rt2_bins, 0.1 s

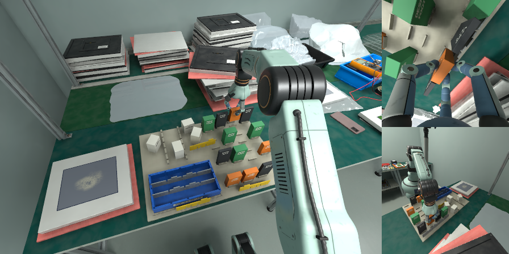R 585 -178 861, -6 1 -100, 100 1 -6, 21, tips 0 -22 147, 13 10 145, -14 10 145. Base. Camera 53 189 1437, 63 -17 -76, -26 -96 0

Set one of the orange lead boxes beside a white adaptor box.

0 128 128 143 128 129 128 245 128 128 128 128 128 128 128 128 128 128 128 128
